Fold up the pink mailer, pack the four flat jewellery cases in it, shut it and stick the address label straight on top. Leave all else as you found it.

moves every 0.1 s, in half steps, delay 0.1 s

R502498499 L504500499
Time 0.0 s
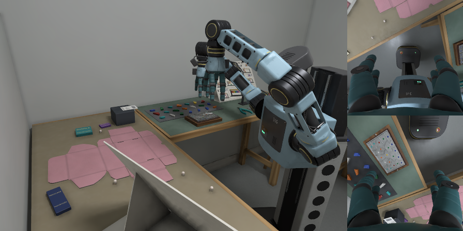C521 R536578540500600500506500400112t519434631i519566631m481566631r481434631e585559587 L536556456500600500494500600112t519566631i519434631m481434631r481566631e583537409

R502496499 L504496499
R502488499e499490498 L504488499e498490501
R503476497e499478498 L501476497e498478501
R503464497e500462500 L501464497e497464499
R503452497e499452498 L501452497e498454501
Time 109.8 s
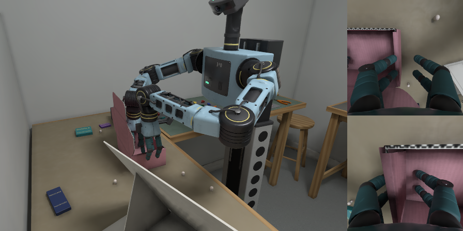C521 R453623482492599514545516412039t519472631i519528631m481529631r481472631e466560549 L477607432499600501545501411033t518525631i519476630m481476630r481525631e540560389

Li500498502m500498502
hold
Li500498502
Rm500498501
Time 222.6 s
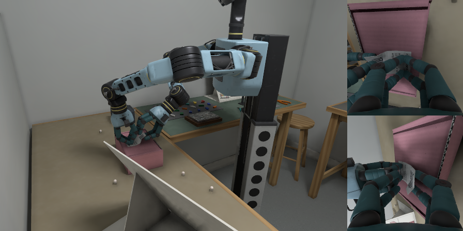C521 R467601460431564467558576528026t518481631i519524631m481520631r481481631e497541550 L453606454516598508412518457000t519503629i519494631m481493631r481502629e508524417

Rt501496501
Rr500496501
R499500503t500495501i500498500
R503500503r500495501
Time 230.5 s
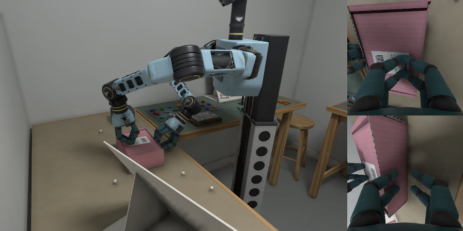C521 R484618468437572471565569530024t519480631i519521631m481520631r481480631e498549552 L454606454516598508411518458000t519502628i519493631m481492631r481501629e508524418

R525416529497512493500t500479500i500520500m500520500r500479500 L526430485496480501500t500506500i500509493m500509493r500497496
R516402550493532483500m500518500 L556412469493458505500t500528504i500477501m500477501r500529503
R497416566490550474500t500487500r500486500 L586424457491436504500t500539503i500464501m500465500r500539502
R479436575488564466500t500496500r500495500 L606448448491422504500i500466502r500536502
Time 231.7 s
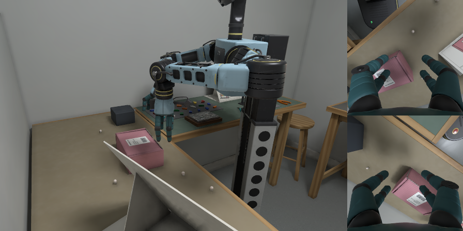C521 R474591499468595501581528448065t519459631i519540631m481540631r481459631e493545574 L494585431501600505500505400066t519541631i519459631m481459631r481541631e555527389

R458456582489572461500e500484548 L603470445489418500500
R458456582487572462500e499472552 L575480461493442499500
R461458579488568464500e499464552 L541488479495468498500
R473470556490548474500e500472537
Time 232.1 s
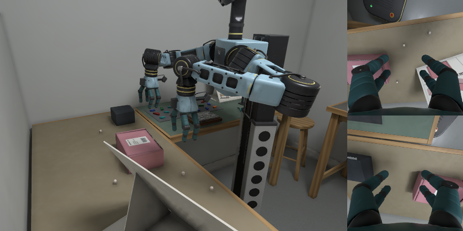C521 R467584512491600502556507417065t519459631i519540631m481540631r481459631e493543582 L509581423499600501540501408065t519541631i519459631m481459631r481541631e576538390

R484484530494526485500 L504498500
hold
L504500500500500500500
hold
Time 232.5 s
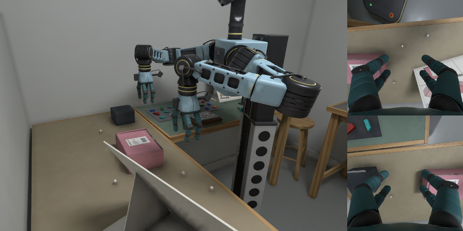C521 R464581517501600499542499409065t519459631i519540631m481540631r481459631e493540587 L509581422500600500543500410065t519541631i519459631m481459631r481541631e578539391

hold
hold
R501500504
R504498505 L501498502
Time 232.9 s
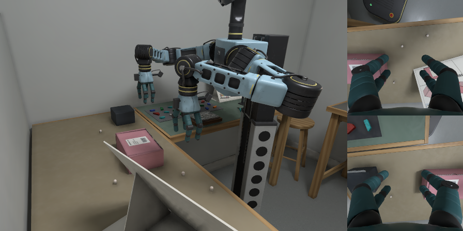C521 R465581517501600500542499409065t519459631i519540631m481540631r481459631e493540587 L510581422500600500543500410065t519541631i519459631m481459631r481541631e578539391

hold
hold
R503500503 L501498504
hold
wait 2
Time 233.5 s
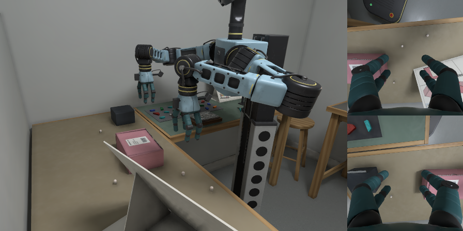C521 R465581517501600500542499409065t519459631i519540631m481540631r481459631e493540587 L509581422500600500543500410065t519541631i519459631m481459631r481541631e578539390

R477498550
R454498599
R434500641
R434500645
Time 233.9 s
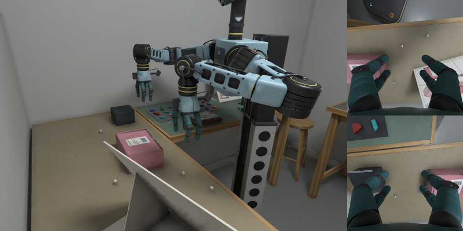C521 R462581523501600500542499409065t519459631i519540631m481540631r481459631e494540592 L509581422500600500543500410065t519541631i519459631m481459631r481541631e578539390

R454500605
R478498557
R494498517503500501500
hold
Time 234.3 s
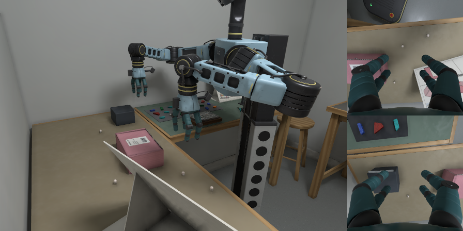C521 R453581543501600499542499409065t519459631i519540631m481540631r481459631e498539603 L509581423500600500543500410065t519541631i519459631m481459631r481541631e578539391

hold
R503500501
hold
hold
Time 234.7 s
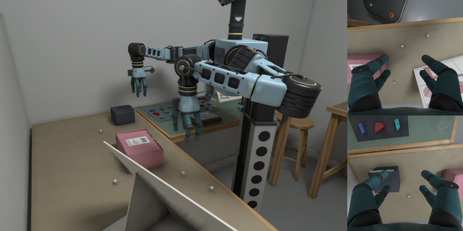C521 R452581543501600500542500409065t519459631i519540631m481540631r481459631e498539603 L509581422500600500543500410065t519541631i519459631m481459631r481541631e578539390

R504500500
hold
hold
hold
hold
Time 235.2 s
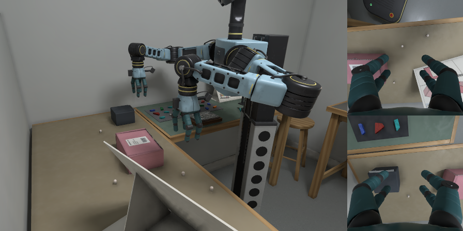C521 R453581542501600500542500409065t519459631i519540631m481540631r481459631e498539603 L509581422500600500543500410065t519541631i519459631m481459631r481541631e578539391

hold
hold
hold
hold
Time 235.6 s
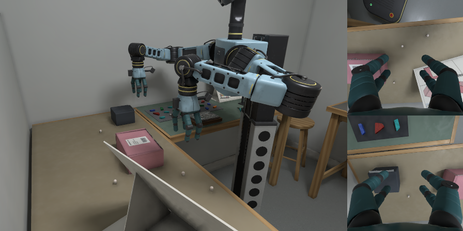C521 R453581542501600500542500409065t519459631i519540631m481540631r481459631e498539603 L509581422500600500543500410065t519541631i519459631m481459631r481541631e578539391

hold
hold
hold
hold
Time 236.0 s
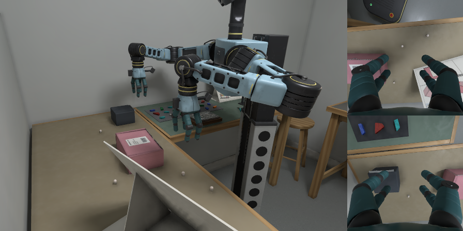C521 R453581542501600500542500409065t519459631i519540631m481540631r481459631e498539603 L509581422500600500543500410065t519541631i519459631m481459631r481541631e578539391

done
